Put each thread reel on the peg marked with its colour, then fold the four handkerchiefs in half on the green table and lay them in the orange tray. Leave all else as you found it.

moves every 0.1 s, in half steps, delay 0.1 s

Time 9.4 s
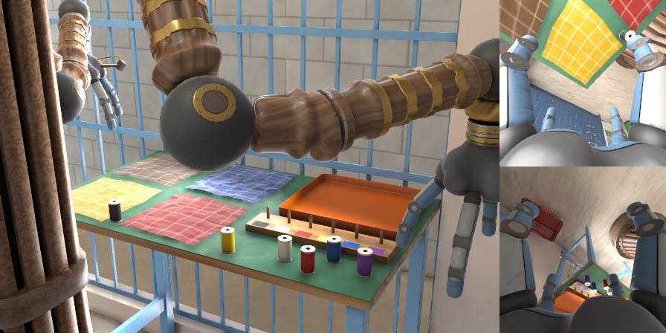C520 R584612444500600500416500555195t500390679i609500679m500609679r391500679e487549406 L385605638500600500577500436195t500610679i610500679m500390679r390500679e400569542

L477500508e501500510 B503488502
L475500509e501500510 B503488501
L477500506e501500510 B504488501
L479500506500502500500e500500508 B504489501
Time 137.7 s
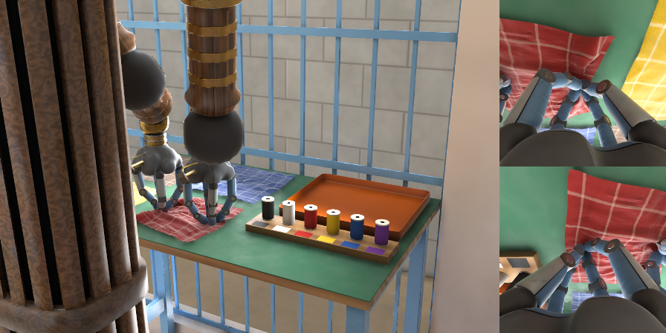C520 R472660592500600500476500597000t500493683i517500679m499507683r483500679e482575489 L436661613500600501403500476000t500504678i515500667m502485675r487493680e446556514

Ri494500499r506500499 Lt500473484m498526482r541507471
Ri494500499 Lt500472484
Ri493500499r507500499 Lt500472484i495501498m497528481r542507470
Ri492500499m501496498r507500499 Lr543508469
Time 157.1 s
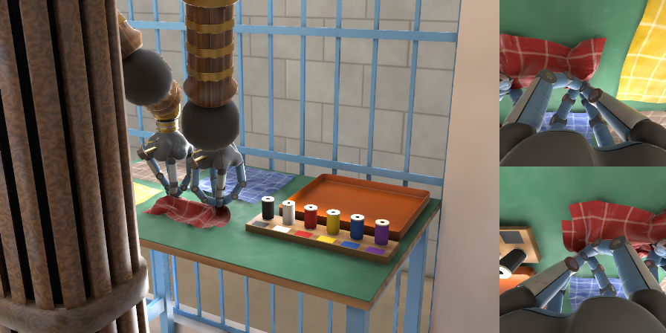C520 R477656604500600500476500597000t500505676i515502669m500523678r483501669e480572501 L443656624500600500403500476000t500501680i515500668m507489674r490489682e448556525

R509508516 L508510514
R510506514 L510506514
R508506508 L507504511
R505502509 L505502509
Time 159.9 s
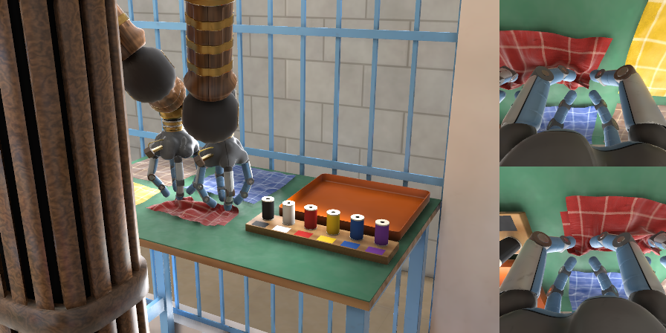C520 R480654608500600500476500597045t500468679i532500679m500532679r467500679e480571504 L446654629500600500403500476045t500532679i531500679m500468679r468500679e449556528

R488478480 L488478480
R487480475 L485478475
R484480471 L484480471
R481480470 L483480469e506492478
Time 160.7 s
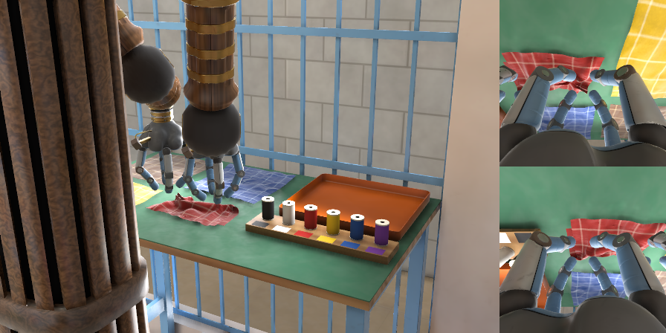C520 R474646598500600500476500597045t500468679i532500679m500532679r467500679e481574493 L440646619500600501403501476045t500532679i532500679m500468679r468500679e450553516

R492492488 L491492488
R496496493
hold
hold
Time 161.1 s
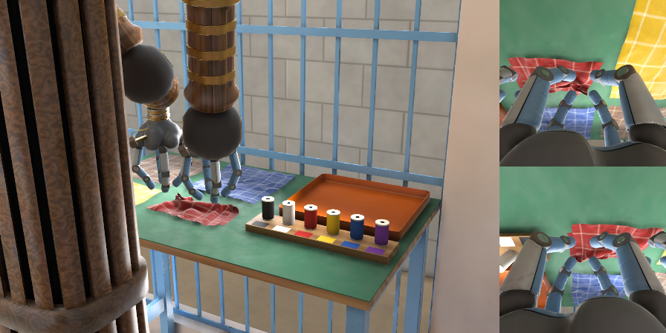C520 R473645596500600500476500597045t500468679i532500679m500532679r467500679e481574492 L439645617500600500403500476045t500532679i532500679m500468679r468500679e450553515

hold
R499498498 L499498498
R499496498e499506502 Le504504501
Re499514502 Le506510500
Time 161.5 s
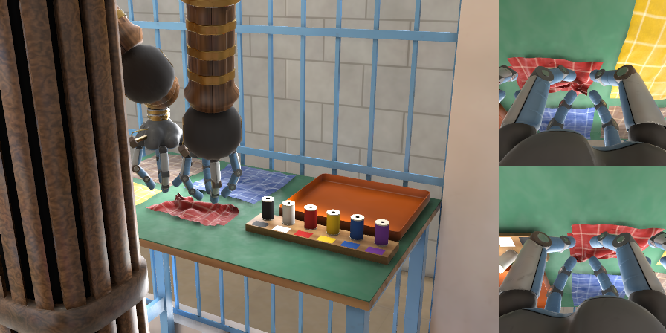C520 R473645596500600500476500597045t500468679i532500679m500532679r467500679e481574492 L439645617500600500403500476045t500532679i532500679m500468679r468500679e450553515

Re499520502 L499496498e504516501
Re499524504 L499496498e506520500
Re499528504 Le506524500
Re499532504 Le506528500
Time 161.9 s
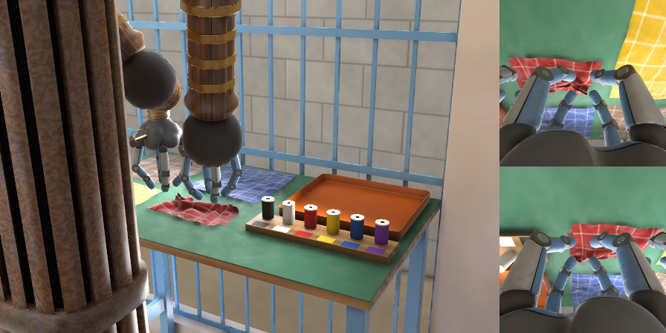C520 R473645596500600500476500597045t500468679i532500679m500532679r467500679e481580492 L439645617500600500403500476045t500532679i532500679m500468679r468500679e451558514

Re500536506 Le508530500
Re498538507 Le509532502
Re496538509 Le509534502
Re498538509 Le509534502
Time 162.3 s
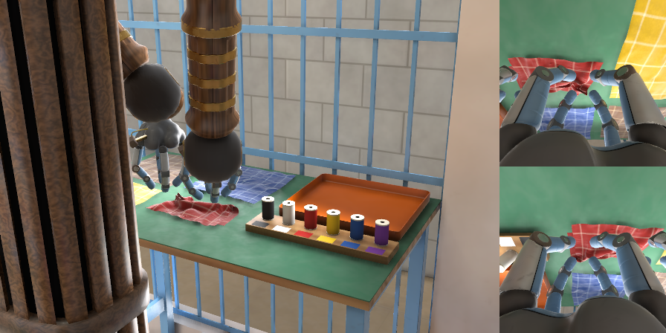C520 R473645596500600500476500597045t500468679i532500679m500532679r467500679e481588493 L439645617500600500403500476045t500532679i532500679m500468679r468500679e453565513

Re499538511 Le509534504
Re497538511 Le509534504
Re497534511 Le507532504
Re497528511 Le505528505
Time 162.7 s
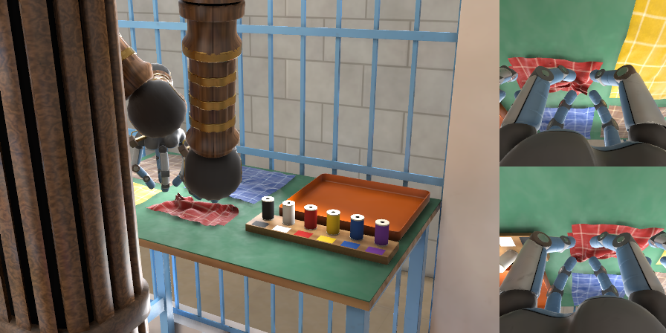C520 R473645596500600500476500597045t500468679i532500679m500532679r467500679e481597494 L439645617500600500403500476045t500532679i532500679m500468679r468500679e455572513

Re496524509 L499500498e505522505
R498500499e498520509 Le505518505
Re500514506
hold
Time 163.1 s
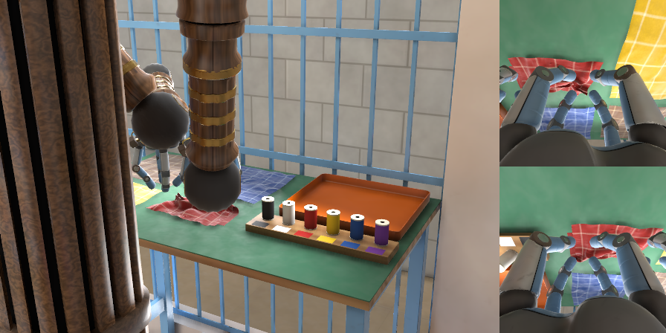C520 R473645596500600500476500597045t500468679i532500679m500532679r467500679e480601496 L439645617500600500403500476045t500532679i532500679m500468679r468500679e456576514

hold
hold
hold
Le492510502
Le471526500
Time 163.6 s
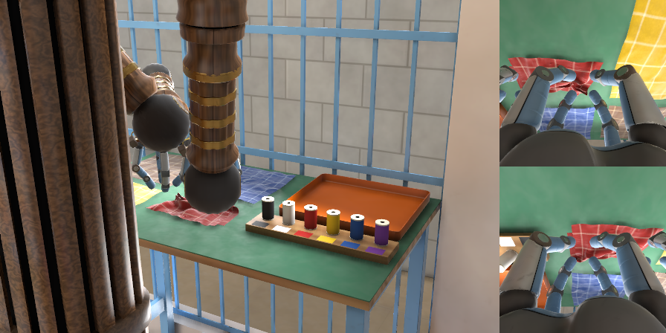C520 R473645596500600500476500597045t500468679i532500679m500532679r467500679e480602496 L439645617500600500403500476045t500532679i532500679m500468679r468500679e455577514

L498500499e452540499
Le444542501
Le441540504
Le441538506
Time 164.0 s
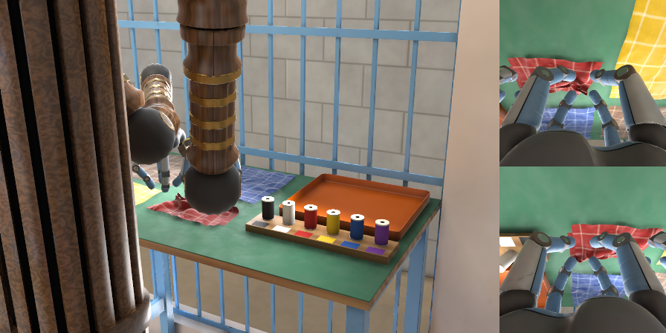C520 R473645596500600500476500597045t500468679i532500679m500532679r467500679e480602496 L439645617500600501403500476045t500532679i532500679m500468679r468500679e443586513

Le442536509
Le441534512
Le441532512
L499500498e442530514
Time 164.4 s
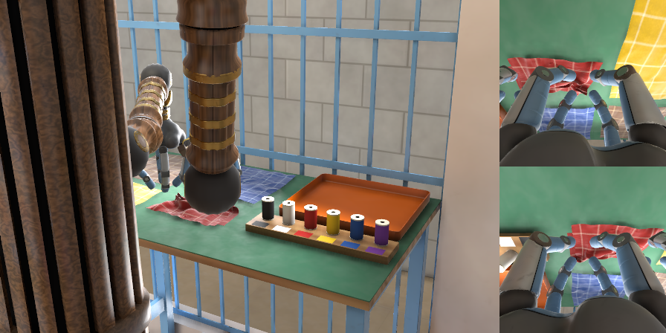C520 R473645596500600500476500597045t500468679i532500679m500532679r467500679e480602496 L439645617500600500403500476045t500532679i532500679m500468679r468500679e430593514

Le443526518
Le445524517
Le445522519
Le446520521
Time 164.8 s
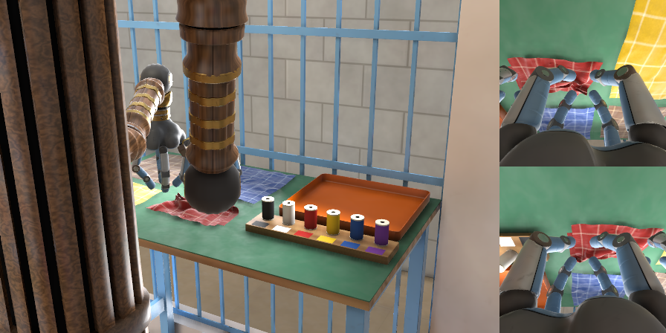C520 R473645596500600500476500597045t500468679i532500679m500532679r467500679e480602496 L439645617500600501403500476045t500532679i532500679m500468679r468500679e418599517

Le456516520
hold
hold
hold
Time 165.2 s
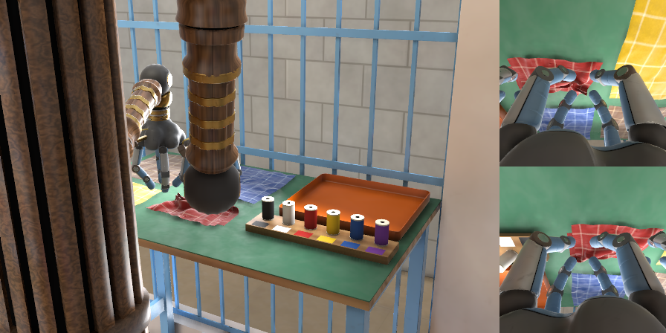C520 R473645596500600500476500597045t500468679i532500679m500532679r467500679e480602496 L438645617500600500403500476045t500532679i532500679m500468679r468500679e412601519

R505502503t500498500i502500500m500503500r498500500 L502500501t500502500i503500500m500497500r498500500
R508504508 L506504507e510498508
R511506511t500498500 L508506512t500502500r498500500e517496510
R515508517 L512508515e516498514
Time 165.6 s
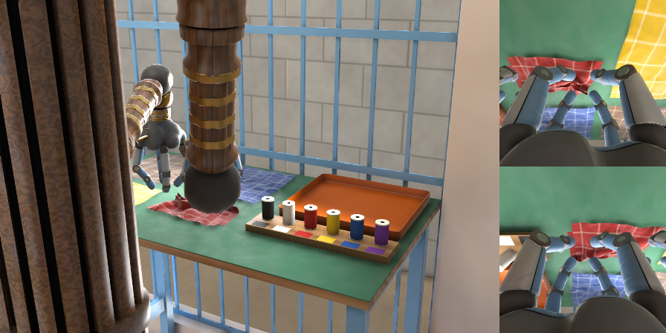C520 R474646598500600500476500597049t500466679i534500679m500534679r466500679e480601497 L440646618500600500403500476049t500534679i534500679m500466679r466500679e414600520

R518510522 L513510519e523496517
R522512527 L516512522e532492518
R524512529 L517512524e523494523
R524514527 L519512524
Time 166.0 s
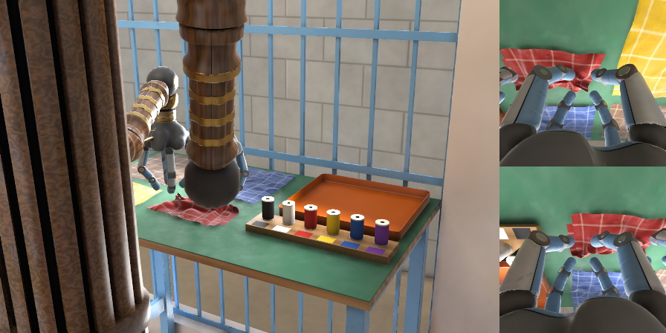C520 R478649603500600500476500597050t500465679i534500679m500535679r465500679e480600502 L443649623500600500403500476050t500535679i534500679m500465679r465500679e419599525

R518514522 L516514521
R515516517 L513516517
R512518513 L509516512
R508520508 L506518507
